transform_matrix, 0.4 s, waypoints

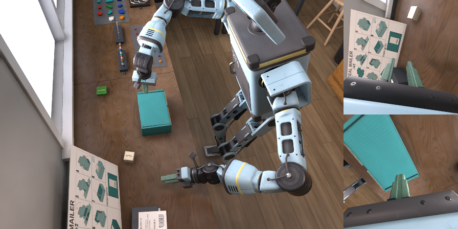R 540 -69 149, 0 0 -100, 96 -29 0, 0. L 514 403 116, 88 -17 -44, -45 -2 -89, 30. Base. Camera 599 837 1252, -12 -55 -82, -98 18 3
right matrix: 0.287 0.958 0.000 0.540 0.958 -0.287 -0.001 -0.069 -0.001 0.000 -1.000 0.149; gripper: 0.000
left matrix: -0.147 -0.448 0.882 0.514 -0.985 -0.017 -0.173 0.403 0.093 -0.894 -0.438 0.116; gripper: 0.030
base: 0.000 0.000 0.000

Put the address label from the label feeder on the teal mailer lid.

right matrix: 0.287 0.958 -0.001 0.540 0.958 -0.287 -0.002 -0.069 -0.002 0.000 -1.000 0.149
left matrix: -0.117 -0.096 0.988 0.484 -0.993 0.006 -0.117 0.541 0.005 -0.995 -0.096 0.100
